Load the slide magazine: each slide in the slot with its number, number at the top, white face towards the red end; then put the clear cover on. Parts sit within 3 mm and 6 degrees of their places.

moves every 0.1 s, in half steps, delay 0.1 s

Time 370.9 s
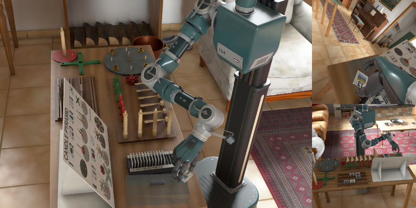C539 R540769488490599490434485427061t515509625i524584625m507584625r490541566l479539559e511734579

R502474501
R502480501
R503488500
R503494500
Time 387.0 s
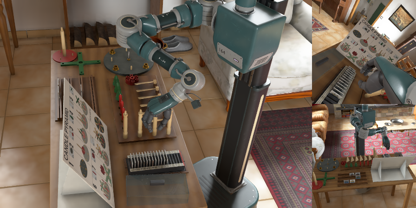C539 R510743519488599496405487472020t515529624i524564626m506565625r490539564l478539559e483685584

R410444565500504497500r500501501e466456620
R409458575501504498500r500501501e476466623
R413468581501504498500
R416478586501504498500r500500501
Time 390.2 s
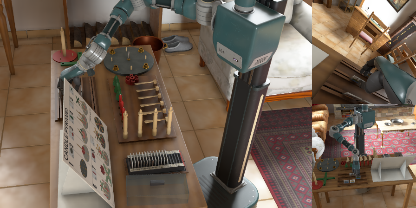C539 R420770593494600499401494485018t515530624i524562626m506563625r490540566l478539559e487685661

R503518500t500504500i500494500m500495500
R501512498t500504500i500494500m500495500
R501506498t500504500i500493500m500495500
Rt500504500m500494499
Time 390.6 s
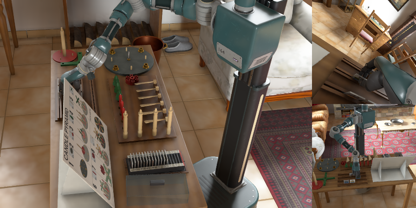C539 R420774593494600499401494485005t515535624i524555626m506556626r490540566l478539559e487686660

Rt500504500i500496499m500495500
R503492500t500501500i500496499m500499500
R503484500t500505498i499495498m500499499r500500499l500500499
R503464500t501509497i498494498m500497498r500500497l501500497
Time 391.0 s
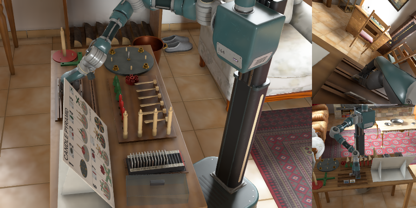C539 R420773593494600499401494485001t515536625i525551626m506553626r490540566l478539559e487686660

R503442500t501509497i498495498
R507416498t501510497i498495498m499496498r500500497l501501497
R511398493t501509497r500500497e511468522
R525390482r500500497l500500498e509468518
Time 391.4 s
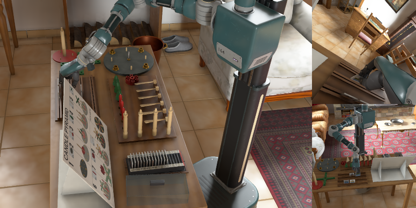C539 R421760592494600499401494485000t515538624i524551626m506553625r490540563l479540556e488683664

R540390471r500500497l500500498e507472516
R558400457e505478507
R570408446500500497500r500501497l500501498
R579422438
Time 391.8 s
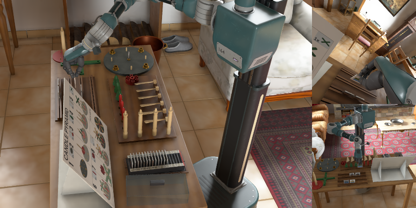C539 R430738586493600499401493485000t515538624i524551626m506553625r490540559l479540554e490677667

R586432434
R593444431m500496498r500501499l500501498
R597452427e474476453
R598460425e470476442
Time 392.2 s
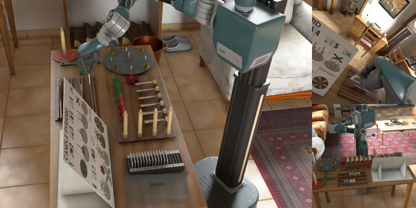C539 R447725573494600499401494485000t515538624i524551626m506553625r490541557l478542551e487674662

R599466424r499501499e469476428
R602476424e469478415
R603482422e471478403
R605488423e474482396
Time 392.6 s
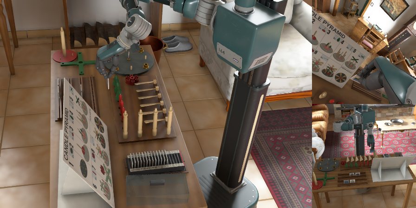C539 R468719558494600499401494485000t515538624i524551626m506553625r490542556l478542551e481669647

R605494423e480484390
R604504425e488488379
R604512425e499482372
R602520424e515456369
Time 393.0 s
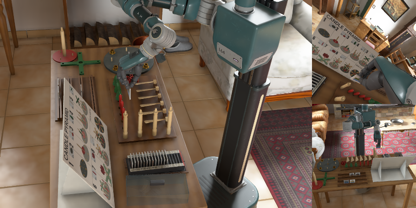C539 R489719543494600499401494485000t515538624i524551626m506553625r490542556l478542551e477665623

R600528427498500499500e527454370
R597540430e538464373
R592554433e538500378
R582566438e538532388
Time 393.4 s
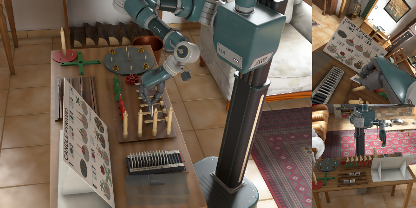C539 R509726528495600499401495485000t515538624i524551626m506553625r490542556l478542551e482657595

R576580446e539552400
R563596456e540562414
R549604465
R533594478
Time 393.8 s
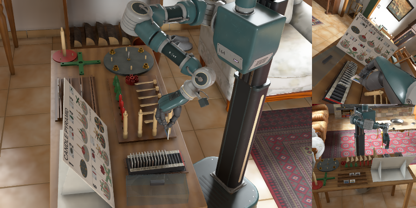C539 R523744517495600499401495485000t515538624i524551626m506553625r490542556l478542551e490666573

R519578490e512566476
R508554496e506550492
R503536500500498500500
R502516501
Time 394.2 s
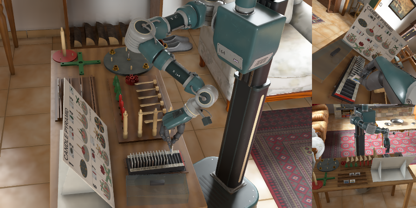C539 R527758515495600499401495485000t515538624i524551626m506553625r490542556l478542551e494679566

R502506501
hold
hold
R503500500
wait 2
R500516500500504503500
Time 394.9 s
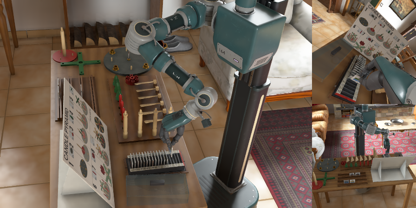C539 R527760515496600499401496484000t515538624i524551626m506553625r490542556l478542551e494681566

R497534500502508504500
R499540502
R502534501
R503528500
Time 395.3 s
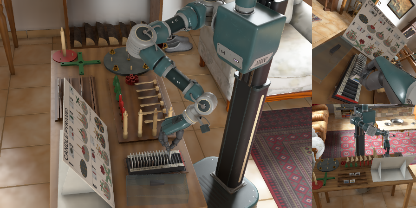C539 R526765515494600500401494488000t515538624i524551626m506553625r490542556l478542551e495685565

R502524501
R502518501e501504498
R502514501
hold
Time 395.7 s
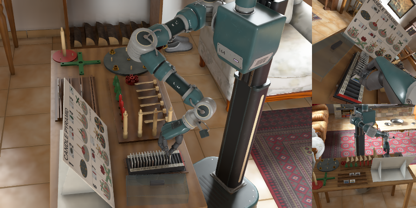C539 R526771515494600500401494488000t515538624i524551626m506553625r490542556l478542551e496688564

hold
hold
R503500500t501505499i500498499m500498499
R503502500t500501500i500499500m500499500
Rt500499500i500501500m500501500
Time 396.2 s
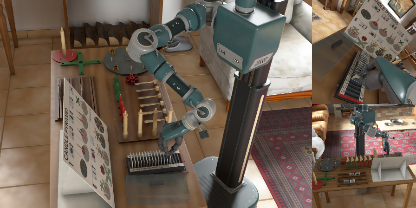C539 R526772515494600500401494488000t515538624i524551626m506553625r490542556l478542551e497688564

Rt500498500i500502500m500502500
R502500501t500498500i500505501m500503500
R502494501t500498500i500504500m500503500
R502480501t500492499i500516499m500509500r500500503l500499503
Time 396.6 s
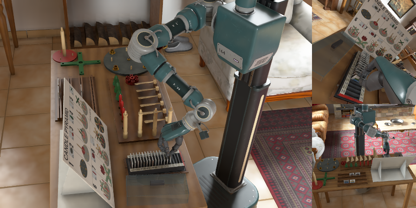C539 R526772515494600500401494488003t515534625i523550626m506555625r490542556l478542551e497688564

R500466500r500499504
R497444503t500496500i500508499m500506500r501497504l501498506
R494424508t501500500i501504500r500499505l500499504e480448517
R484404516m500501500r500500504l500500503
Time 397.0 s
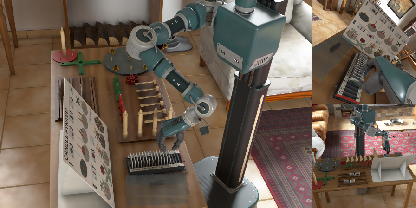C539 R526765515494600500401494488021t514527624i523564625m506563625r490541560l478540554e495684565

R473394527t500501500i500501500r500501503l500500502
R457396540r500500502e457428568
R444410552501500498500r500500502e456430585
R431426562l501500501e456438604
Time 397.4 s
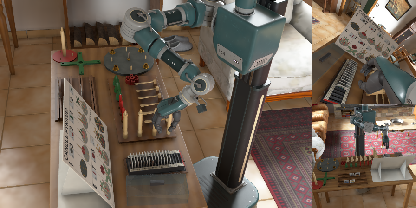C539 R520744521494600500401494487021t515529624i524565625m506564625r490541564l478540558e489671574

R424442570r500500501e459456616
R418456575500500500500e463466630
R414470576l500499501
R412482578
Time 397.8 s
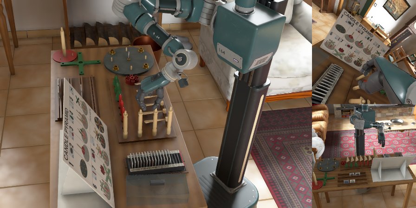C539 R503732534495600500401495487021t515529624i523565626m506564625r490540566l479540559e480660598

R411492580500498500500e492504639
R411502580e501508641
R411510580e511516631
R412516578500500503500e519524622
